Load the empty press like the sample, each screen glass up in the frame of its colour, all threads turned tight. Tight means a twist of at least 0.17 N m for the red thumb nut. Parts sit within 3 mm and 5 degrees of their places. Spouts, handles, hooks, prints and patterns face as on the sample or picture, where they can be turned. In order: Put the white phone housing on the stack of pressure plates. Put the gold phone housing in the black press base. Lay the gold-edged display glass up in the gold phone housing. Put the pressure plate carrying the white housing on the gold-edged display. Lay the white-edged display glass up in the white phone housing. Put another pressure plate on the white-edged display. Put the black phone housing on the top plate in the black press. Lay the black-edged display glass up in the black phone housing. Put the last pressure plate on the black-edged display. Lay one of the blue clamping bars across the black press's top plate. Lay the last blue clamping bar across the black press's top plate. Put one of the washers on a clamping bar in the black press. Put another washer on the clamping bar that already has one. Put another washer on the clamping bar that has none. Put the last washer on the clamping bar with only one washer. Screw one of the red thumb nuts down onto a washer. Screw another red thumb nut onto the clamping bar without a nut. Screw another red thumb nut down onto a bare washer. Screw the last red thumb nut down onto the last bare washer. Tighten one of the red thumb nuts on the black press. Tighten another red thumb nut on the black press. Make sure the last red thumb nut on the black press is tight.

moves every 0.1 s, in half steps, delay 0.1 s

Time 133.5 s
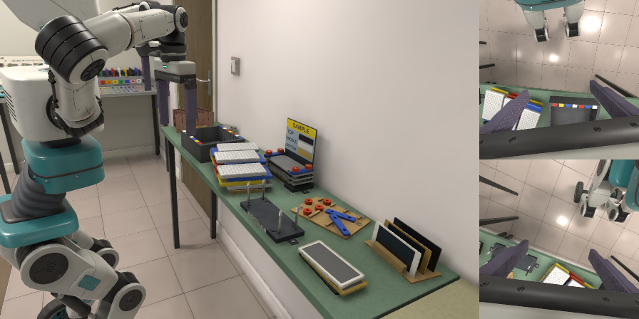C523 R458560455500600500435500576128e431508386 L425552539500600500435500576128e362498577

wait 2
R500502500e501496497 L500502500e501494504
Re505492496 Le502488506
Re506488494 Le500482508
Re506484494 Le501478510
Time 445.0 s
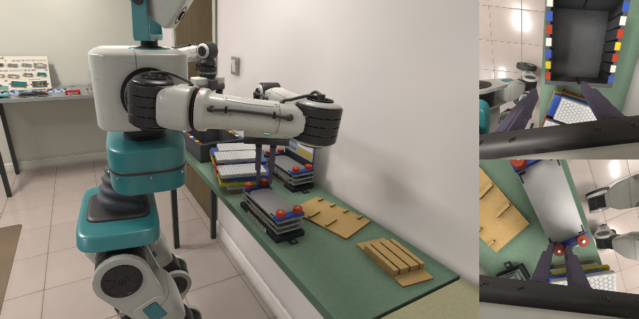C523 R520605469500600500401500517024e536538395 L469583557500600500576500564090e404530590

R500500500500616500500
R500500500500618500500
R500500500498618501500
R500500500498618501500
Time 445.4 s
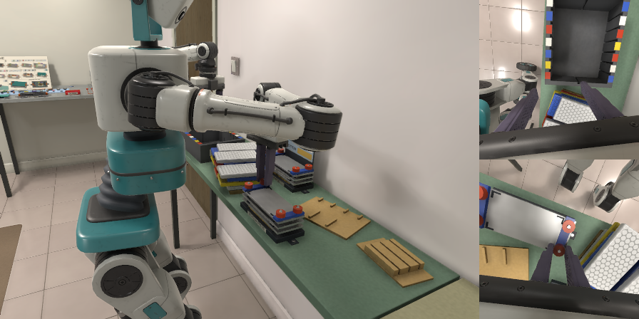C523 R520605469500600500447500585024e536539395 L469583557500600500576500564090e404530590

R498500501498618501500
R498500501498618501500
R498500501498618501500
R498500501498618501500
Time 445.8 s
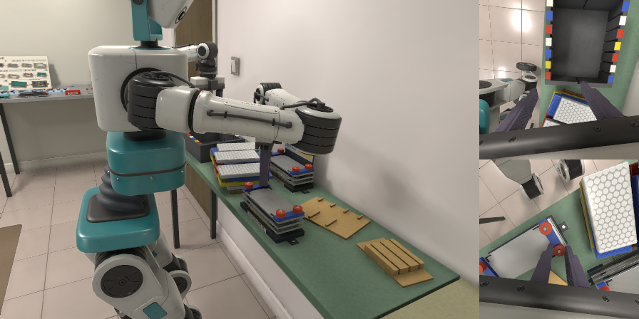C523 R520605469500600500532500595024e535541395 L469583557500600500576500564090e404530590

R499500503498618501500
R499500503498618501500
R499500503500618500500
R499500503500618500500
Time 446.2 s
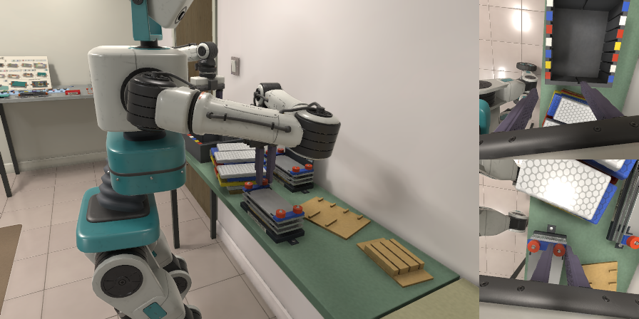C523 R520605469500600500594500535024e535543395 L469583557500600500576500564090e404530590

R501500502501618502500
R501500502501618502500
R501500502500618500500
R501500502500618500500e499504504
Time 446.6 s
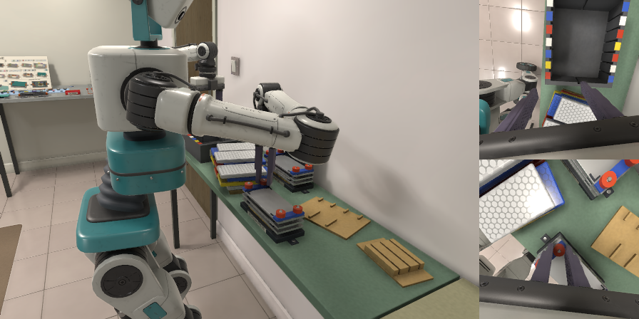C523 R520605469500600500586500450024e535546395 L469583557500600500576500564090e404530590

R501500502500618500500
R501500502500618500500
R501500502500618500500
R501500502500618500500
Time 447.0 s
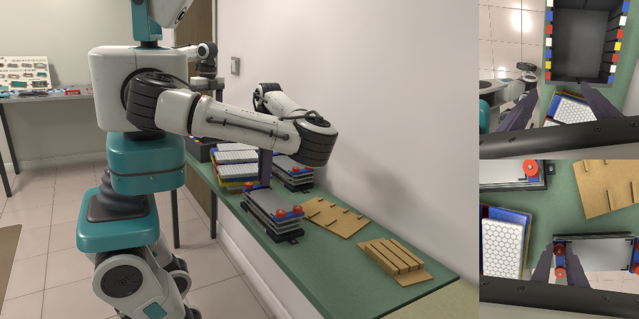C523 R520605469500600500516500401024e534548395 L469583557500600500576500564090e404530590

R501500502500618500500
R503500501500614500510
R503500501500600500507
R502500499500580500500
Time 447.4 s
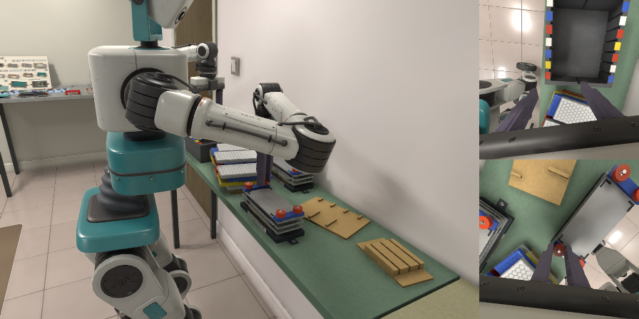C523 R520605469500600500434500425024e534551396 L469583557500600500576500564090e404530590

R500500500500542500500
R498500501500502500500
R500500500500462500500
R500500500500432500500
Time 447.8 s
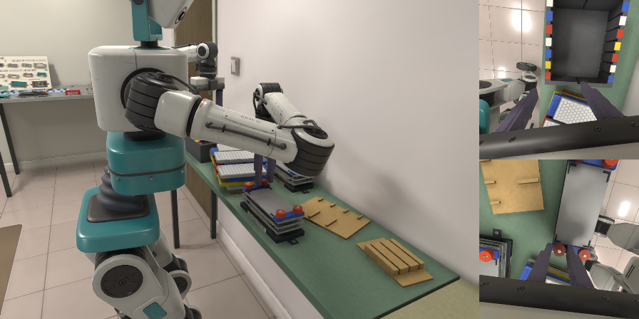C523 R520605469500600500413500451031e533552396 L469583557500600500576500564090e404530590

R500500500500408500500
R500500500500392500500
R499500498500386500500
R500500500500384500500
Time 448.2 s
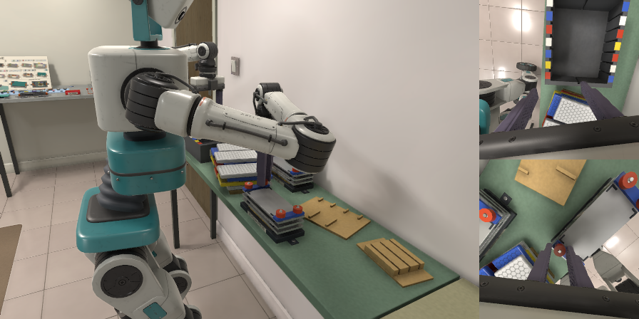C523 R520605469500600500460500408031e534550396 L469583557500600500576500564090e404530590

R500500500500384500500
R500500500500384500500
R500500500500384500500
R500500500500384500500
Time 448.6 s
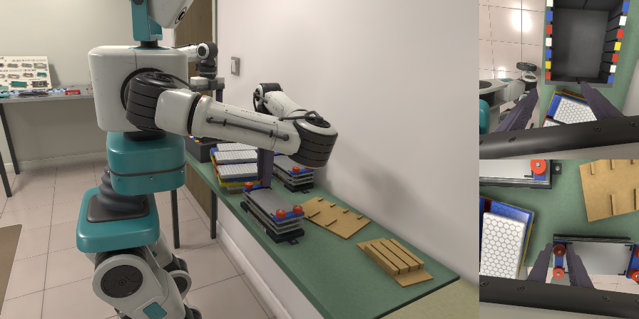C523 R520605469500600500544500410031e534547395 L469583557500600500576500564090e404530590

R500500500501384502500
R500500500501384502500
R500500500500384500500
R500500500500384500500
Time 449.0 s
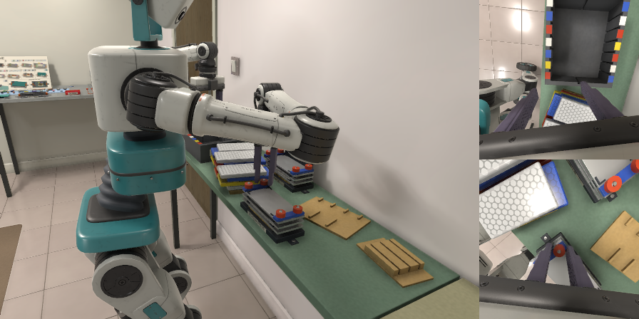C523 R520605469499600500597501476031e535545395 L469583557500600500576500564090e404530590

R500500500501384502500
R500500500501384502500
R500500500500384500500
R500500500500384500500
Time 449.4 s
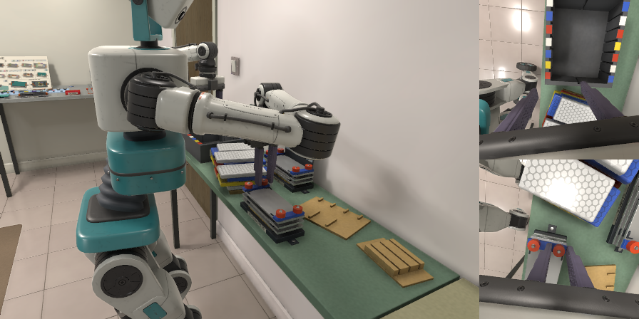C523 R520605469499600500581501559031e535543395 L469583557500600500576500564090e404530590

R500500500500384500500
R500500500500384500500e502486499
R500500500500384500500
R500500500500384500500
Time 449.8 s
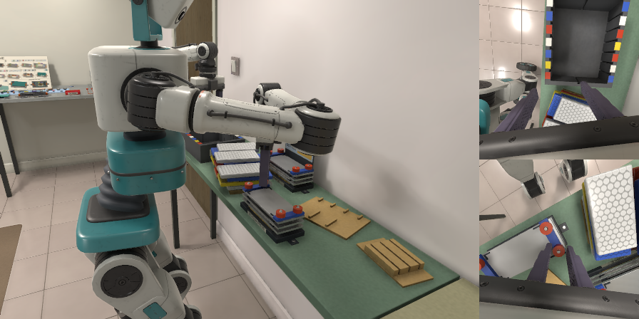C523 R520605469500600499507501600031e535541396 L469583557500600500576500564090e404530590

R500500500501384502500
R500500500501384502500
R502500499500384500500
R500500500500388500500
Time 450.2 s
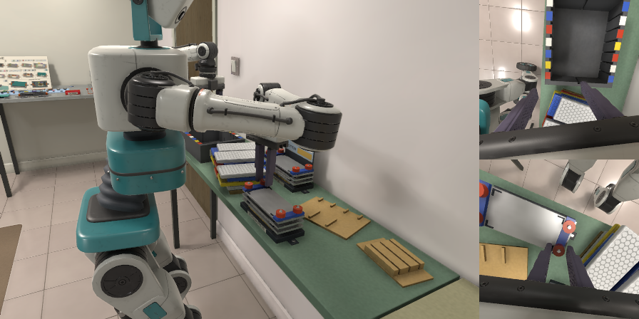C523 R520605469500600500428500569031e536539395 L469583557500600500576500564090e404530590

R500500500500402500500
R500500500500420500489
R500500500500450500500
R500500500500476500500
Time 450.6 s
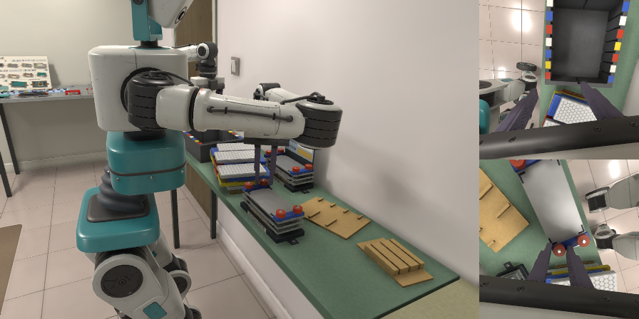C523 R520605469500600500400500503031e536538395 L469583557500600500576500564090e404530590

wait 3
R500500500500500500494
hold
hold
R500500500499532498500
